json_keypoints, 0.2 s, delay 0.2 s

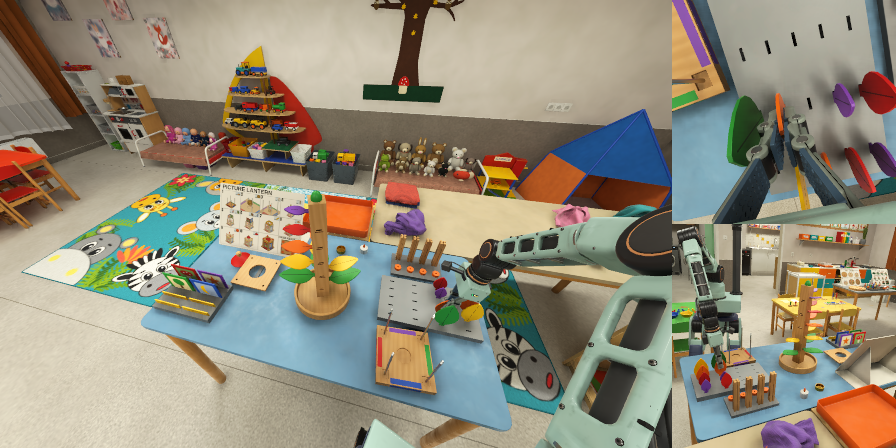R 536 70 85, -4 15 -99, 95 30 1, 3. Base. Camera -8 180 794, 65 40 -64, 52 -85 0
{"arm": {"points": [541.1, 51.4, 203.6, 525.3, 66.2, 85.0, 546.9, 73.0, 85.2]}, "base": [0.0, 0.0, 0.000]}

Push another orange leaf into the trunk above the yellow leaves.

{"arm": {"points": [542.9, 58.4, 235.2, 524.4, 75.3, 117.4, 543.6, 81.0, 116.9]}}
